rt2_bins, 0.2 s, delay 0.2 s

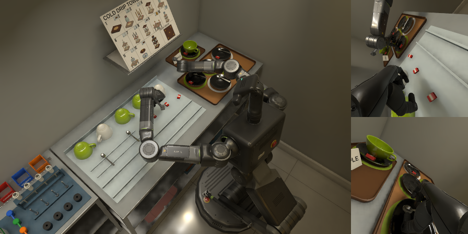R 667 -218 25, 1 -24 -97, 0 -97 24, 25, tips 16 19 107, 16 75 108, 6 43 74, -10 40 66, -22 39 60. L 585 199 95, 25 12 -96, -13 99 9, 17, tips 17 -24 107, 17 -70 108, 7 -43 74, -10 -40 66, -21 -39 59. Base. Camera -191 740 1284, 43 -39 -81, -66 -75 0

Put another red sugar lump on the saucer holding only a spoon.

0 128 124 128 128 128 128 188 128 128 128 128 128 128 128 128 128 128 128 128 128 128 128 127 132 127 126 130 127 210 128 128 128 128 128 128 128 128 128 128 128 128 128 128 128 128 128 128
